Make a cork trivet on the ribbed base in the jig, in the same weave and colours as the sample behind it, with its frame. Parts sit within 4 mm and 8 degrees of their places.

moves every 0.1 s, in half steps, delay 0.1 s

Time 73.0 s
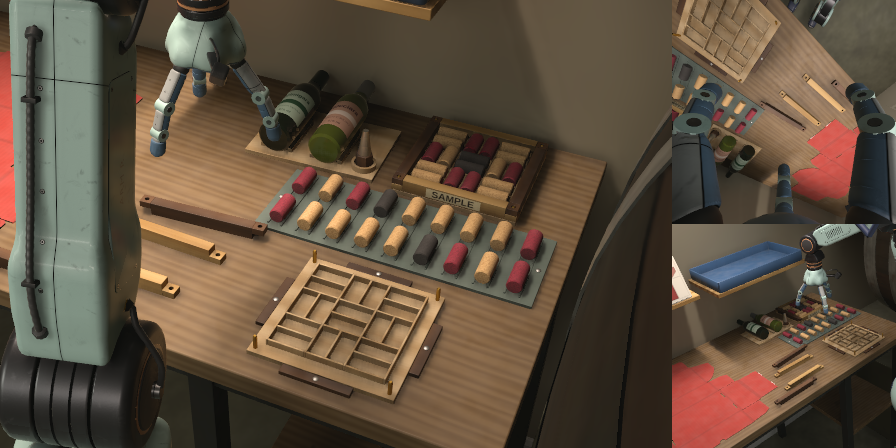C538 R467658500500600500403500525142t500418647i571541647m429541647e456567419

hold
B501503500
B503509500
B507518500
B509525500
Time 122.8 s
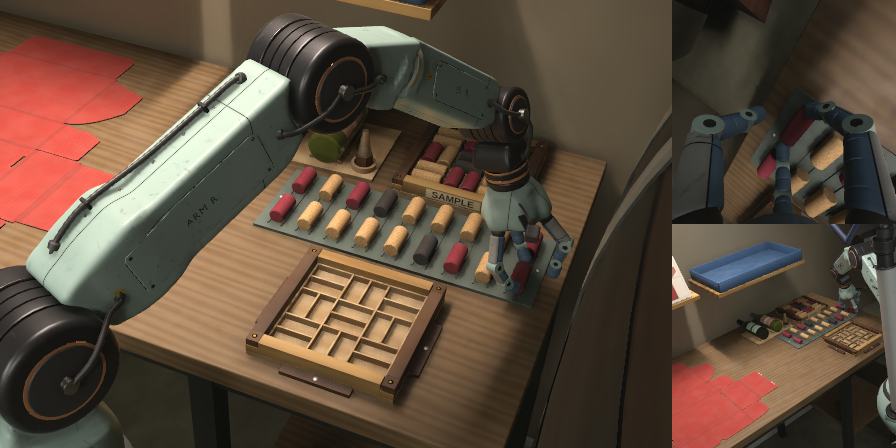C538 R577717502532594486414535538053t500467646i531516647m469517647e499618462

R494470497
R486468492
R470472483
R451484470m502500500
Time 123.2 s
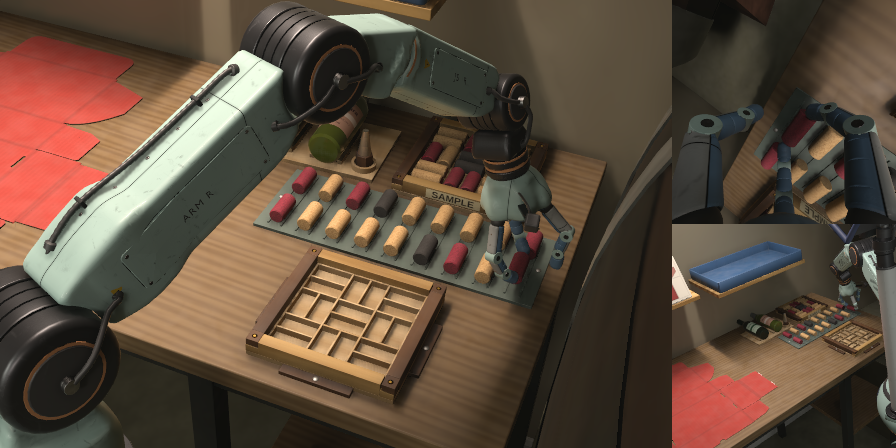C538 R576711501532594486414535538056t500465646i531519647m468518647e497613460

R433490459i497499499
R425494453
R421498450m503499499
R420500451
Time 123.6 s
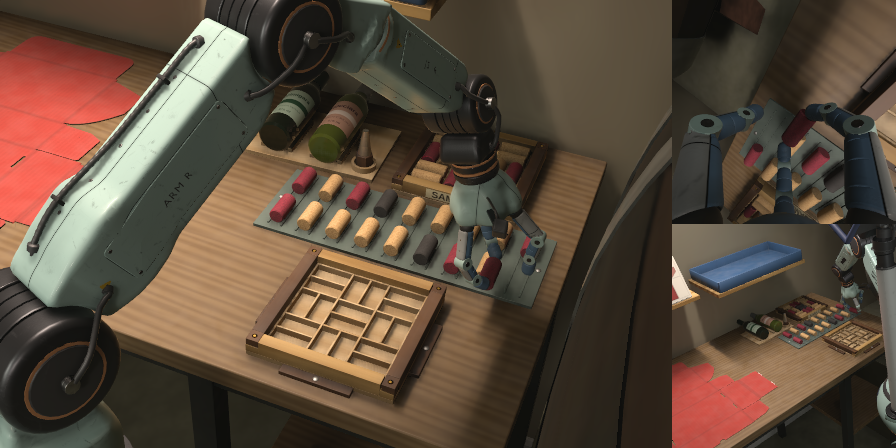C538 R562709492532594487414535538056t500465646i531518647m468519647e489599456

R420500451
R420500451i497499500m503499499
R426502454m504499499
R433502458
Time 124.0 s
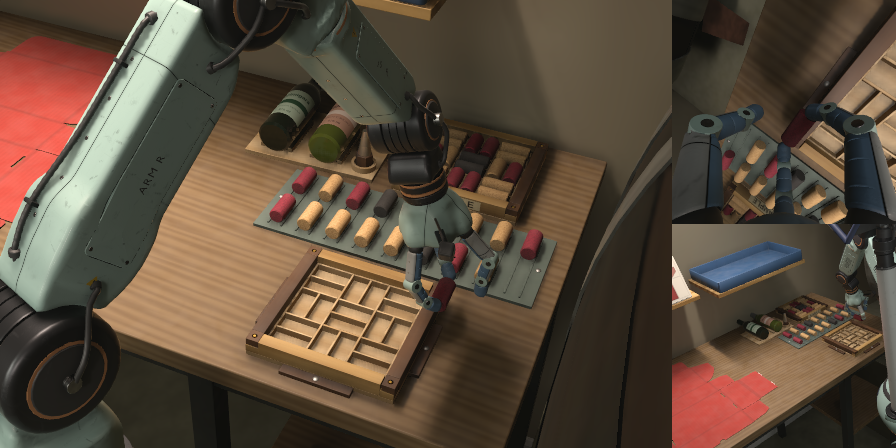C538 R545709481532594487414535538055t500465646i531518646m469518647e479588450

R445502467
R461502476
R478502485
Ri496499499
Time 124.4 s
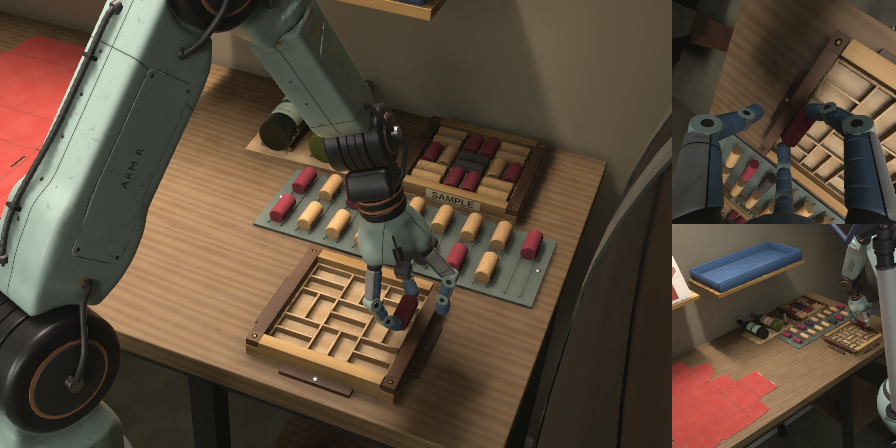C538 R533709473532594487414535538055t500465646i531518647m469518646e473582446

hold
hold
hold
R500504500i496499499m504499500
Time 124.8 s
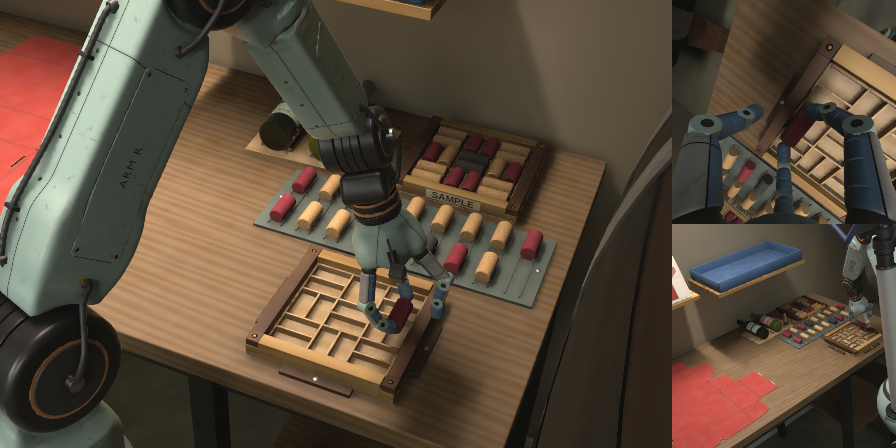C538 R532709472532594486414535538055t500465646i531518647m469518646e473582446

R500516500501502502500
R500530500501504502500
R500532500i496499499m505499499
R498528501t500494500i501502499m499502499
